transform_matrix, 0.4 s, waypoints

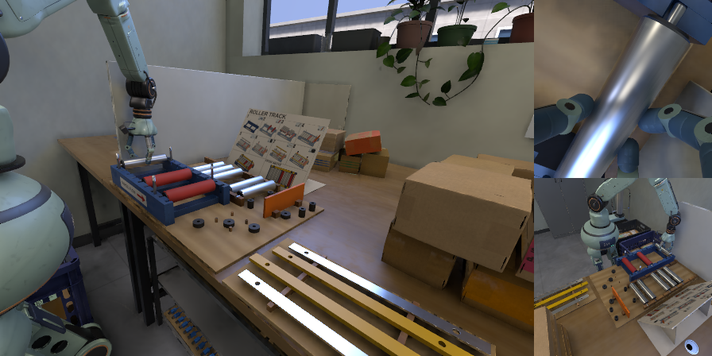R 374 343 833, -7 0 -100, 1 100 0, 34, tips 0 -34 146, 14 14 143, -16 14 143. Base. Camera 15 -581 1108, 71 62 -34, 67 -74 6
matrix: -0.997 0.015 -0.071 0.374 0.015 1.000 0.003 0.343 0.071 0.002 -0.997 0.833; gripper: 0.034; thumb: 0.000 -0.034 0.146; index: 0.014 0.014 0.143; middle: -0.016 0.014 0.143
base: 0.000 0.000 0.000

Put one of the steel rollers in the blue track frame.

matrix: -0.998 0.015 -0.065 0.371 0.015 1.000 0.002 0.344 0.065 0.001 -0.998 0.822; gripper: 0.019; thumb: 0.000 -0.022 0.143; index: 0.014 0.010 0.142; middle: -0.015 0.009 0.142
